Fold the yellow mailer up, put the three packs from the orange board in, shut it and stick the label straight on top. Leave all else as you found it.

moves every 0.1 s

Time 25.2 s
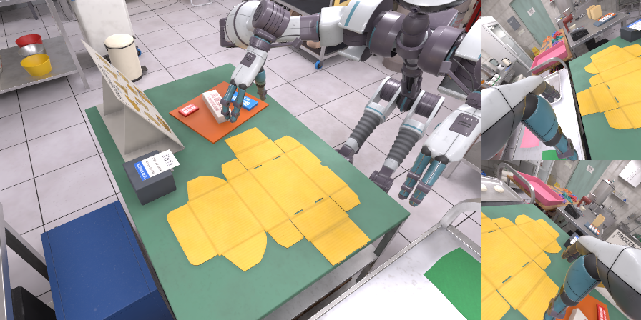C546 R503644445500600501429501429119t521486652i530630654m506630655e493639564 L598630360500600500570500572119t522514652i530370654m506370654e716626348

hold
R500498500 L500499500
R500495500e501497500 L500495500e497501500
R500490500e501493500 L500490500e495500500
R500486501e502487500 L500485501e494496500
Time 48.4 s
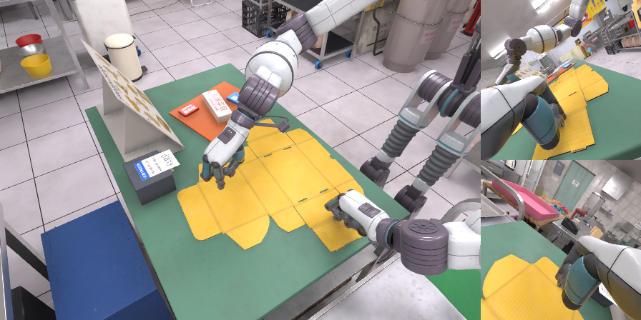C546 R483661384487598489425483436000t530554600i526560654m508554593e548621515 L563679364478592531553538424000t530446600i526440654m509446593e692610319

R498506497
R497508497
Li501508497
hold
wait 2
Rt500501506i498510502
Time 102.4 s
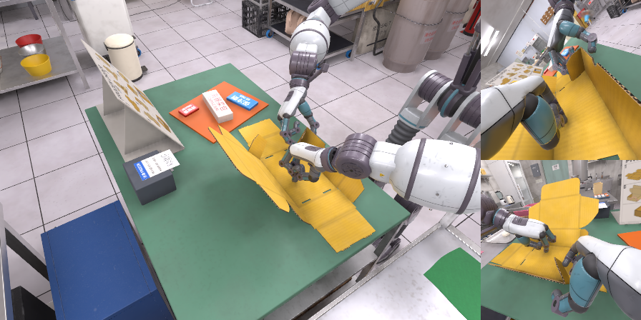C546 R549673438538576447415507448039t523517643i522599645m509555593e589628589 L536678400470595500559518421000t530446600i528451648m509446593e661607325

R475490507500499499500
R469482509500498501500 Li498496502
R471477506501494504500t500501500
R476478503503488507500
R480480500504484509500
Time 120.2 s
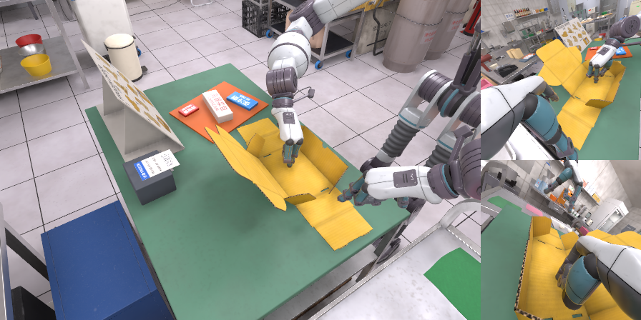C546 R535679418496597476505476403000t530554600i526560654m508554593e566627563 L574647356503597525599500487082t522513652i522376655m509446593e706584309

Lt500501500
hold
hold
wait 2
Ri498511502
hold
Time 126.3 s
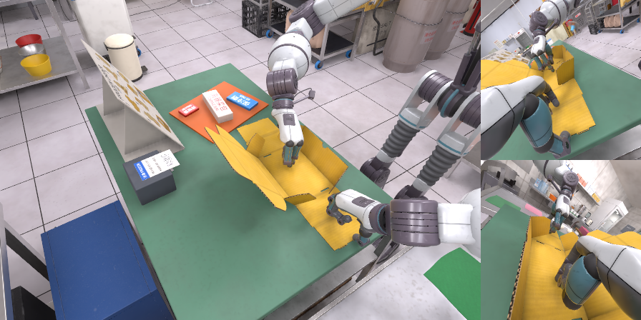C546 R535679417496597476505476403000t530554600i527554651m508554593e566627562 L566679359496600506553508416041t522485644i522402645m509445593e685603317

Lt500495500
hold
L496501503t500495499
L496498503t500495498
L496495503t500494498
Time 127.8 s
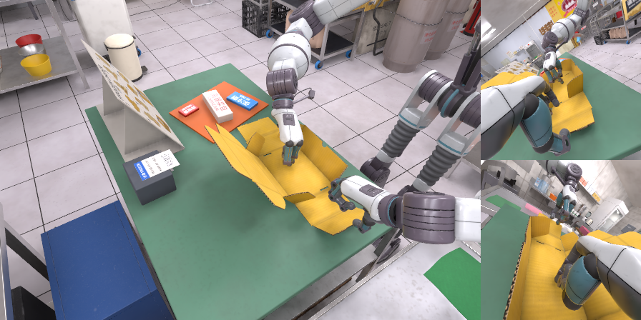C546 R534679417496597477505477403000t529554600i527551650m508554593e566628562 L564667362489598517552520417037t523481643i522402645m509445593e689601315

L492487511511501507500
Ri501493497 L491488513514501509500
L490491515516500510500
Ri501493497 L489496516516500510500t499498500e504523512
L488500517516500510500t499500501e501526514
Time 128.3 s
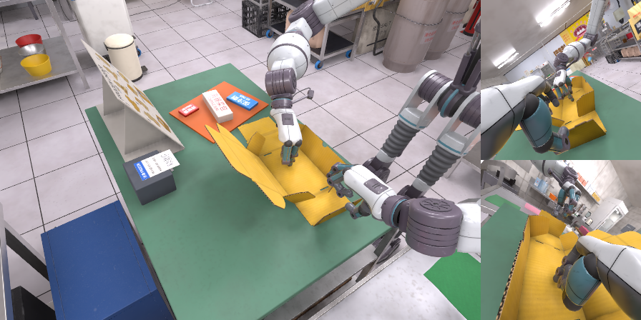C546 R534679417496597477505477403000t529553600i531552651m508554593e565627562 L560658370474588540546548425033t523477641i522402645m509445593e692608318

Ri498493496 L489503515514500509500t499503502
L491506512512500507500t499505502
Ri498494496 L494506507508500504500t499509503
Ri498495497 L496506503504500502500t498510503
Lt499513503
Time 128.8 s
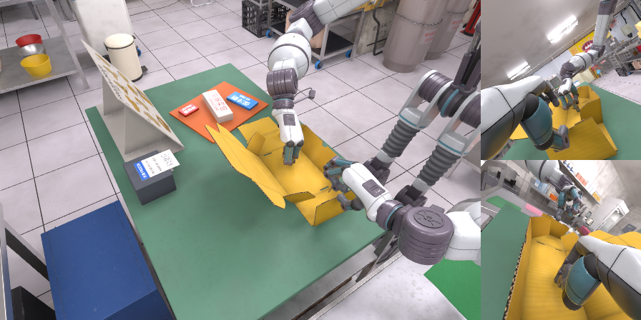C546 R535679417496597477505477403000t529554600i528549649m508554593e566628562 L558657375467579552542561433031t522475642i522402645m509445593e692617323

Ri499499500 L497506500t499514503
Lt499514502
Ri499499499 Lt498515502
Ri499499499 Lt500506501i500499501
Ri499499499 Lt501509504i501493505m499500509
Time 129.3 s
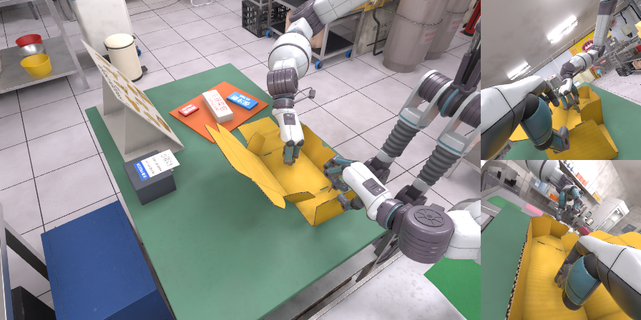C546 R535679417496597477505477403000t529554600i527551650m508554593e566627562 L558657375467579552542561433032t522476642i522401645m509445593e692616323

Lt496520509i503482509m498490533
Lt499531511i504475508m497458555
Lt492536507i506479503m498428549
Lt491538502i505489500m499436526
Lt499543498i504496499m501468505
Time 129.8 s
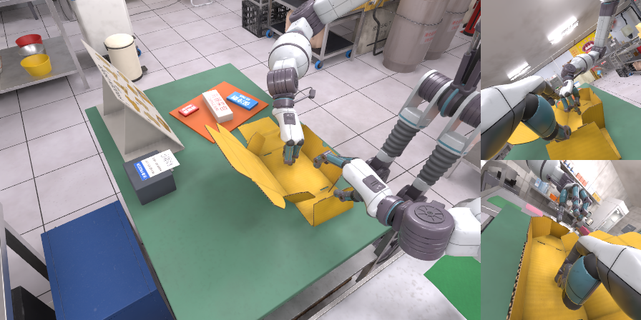C546 R535679418496597477505477403000t529554600i527552650m508554593e566627562 L558655376467579552542562433077t523472655i529373654m506376655e692616323

Lt497549494m500488499
Ri499497499 Lt497556491
Lt497563486
Lt497567483
Lt496570480
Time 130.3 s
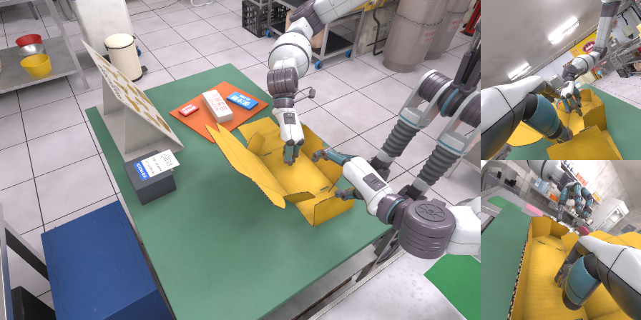C546 R535679418496597477505477403000t529554600i527552651m508554593e566627562 L558653376467579552542562434089t524480656i530370654m506370654e692616323

Lt494570477
hold
Lt497566474
Ri499497498
Lt499555475
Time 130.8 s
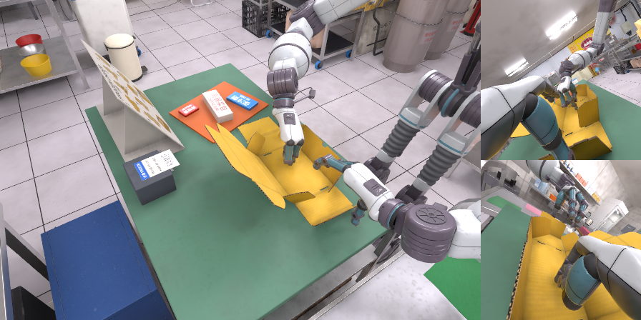C546 R535679417497597477505477403000t529554600i527550650m508554593e566628562 L559660375469581551544559432119t521541638i530370653m506370654e692615322

Ri498499499 Lt501487507
Ri498501500 Lt500475514
L500503501500502500500t500473513i500503501m500503500
L501507497497507499500t500485506i500506501m500507500
L501511492495510497500i500509501m500510500
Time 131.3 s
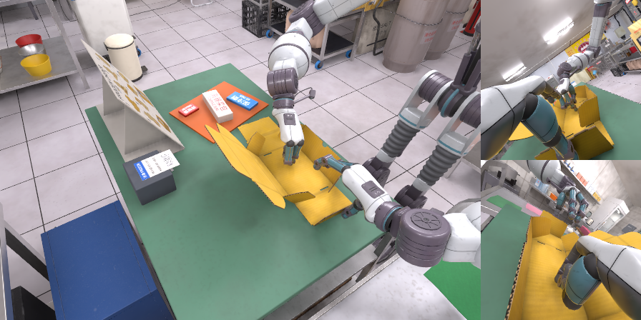C546 R535679417496597477505477403000t529554600i527551649m508554593e566628562 L559659374470581551538559429119t522515651i530375655m506375654e691617323

L501511491494507496500t500498501i500510500m500511500
Ri499499500 L501511492494503495500i500510500m500511501
L502510493493500496500i500510500m500511501
Ri499499500 L502510494494500496500i500505500m500505500
L501511495494500496500i500505500m500505500
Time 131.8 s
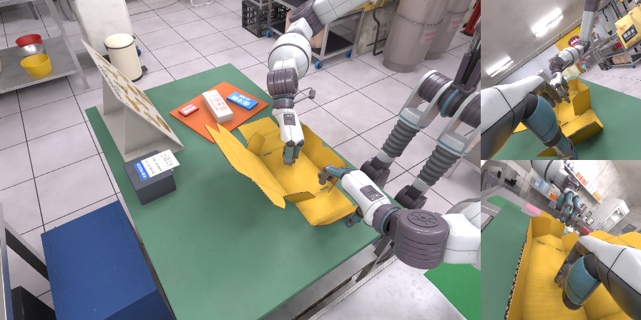C546 R535679417496597477505477403000t529554600i528550649m508554593e566627562 L561663370478587543538548421104t522513652i530389655m506389655e688613321

L499511495494500496500t500495502i499500500m500500499e497491495
L499511496494500496500t500486503i500506500m500503499
L500512496494500496500t500495501i500502500m500502500
Ri499500500 L500513496494500496500t500496500i500502500
L500514496494500496500t500497499
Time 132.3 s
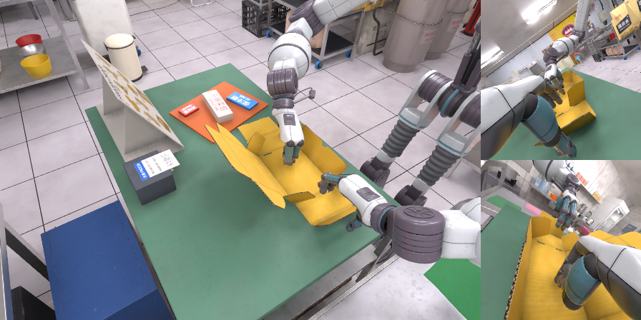C546 R535679417496597477505477403000t529554600i528550649m508554593e566627562 L562667367482592534540538417092t522505654i530393655m506392654e686609319

L499514497494500496500t500492499
L499512498495500497500t500490500
L498508499497500498500t500495500i500502500m500501500
Ri498501500 Lt500488501i500510500m500505500
Lt500499500i500500499m500501500
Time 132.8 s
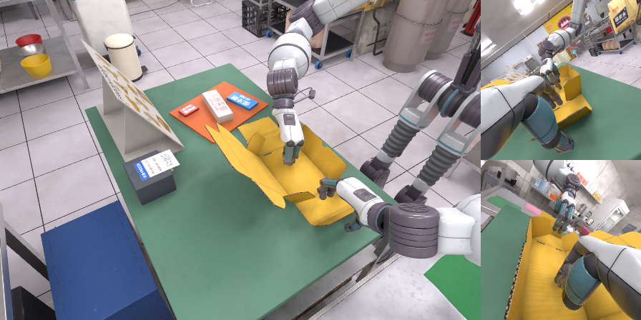C546 R535679417496597477505477403000t529554600i528550649m508554593e566627562 L562671366486595527542530414074t522491654i530398655m506395655e685608319

Lt500498500i500497500m500499500
hold
hold
L498505500
Ri499500500
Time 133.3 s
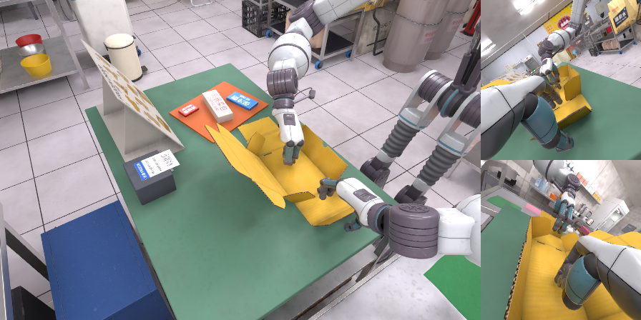C546 R535679417496597477505477403000t529554600i528550649m508554593e566627562 L562671366486595527542530414078t522492654i530393655m506393654e685608319

hold
Ri499499500
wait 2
R499524505 L498505504
R499522504 L497507510501499500500
R499522504 L496508513502499500500
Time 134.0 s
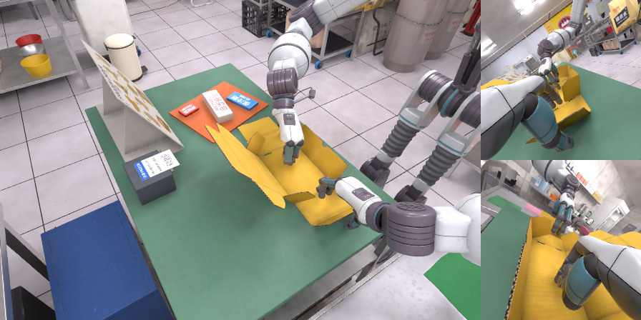C546 R535679417497597477505478403000t529554600i528550650m508554593e566627562 L562673369486595528542531415078t522492654i530393655m506393654e685609320

L494506512
Ri499500500 L493504511e494502502
L492504510e493501501
L493502508e494500501
Ri498501500 L494500508500500499500t499499499
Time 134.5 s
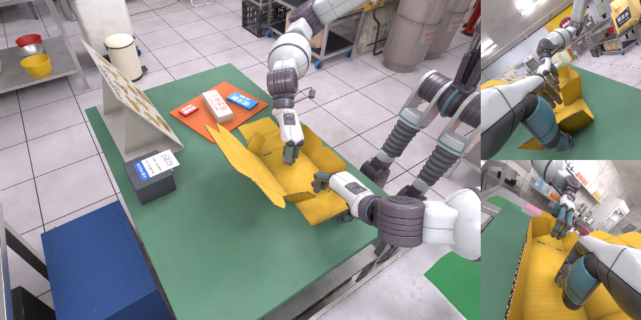C546 R535679417496597477505478403000t529554600i527550650m508554593e566627562 L560673374486595528542532415079t522492654i530393655m506393654e682610321

L494493507498500499500
L494487508496500497500
L494481507
L493480507t500497500
L495481506505500502500
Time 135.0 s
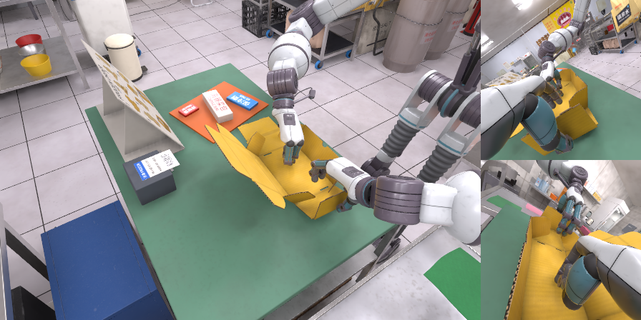C546 R535679417496597477505477403000t529554600i528551649m508554593e566627562 L558665378488596525543528414080t521493653i530393655m506393654e680606319

L495480505512500506500
L496482504517500508500t500496501e512515505
Ri499500500 L495483504518500509500e510518508
L494484506517500509500e508520510
L492485508517500509500t501496500e505522513
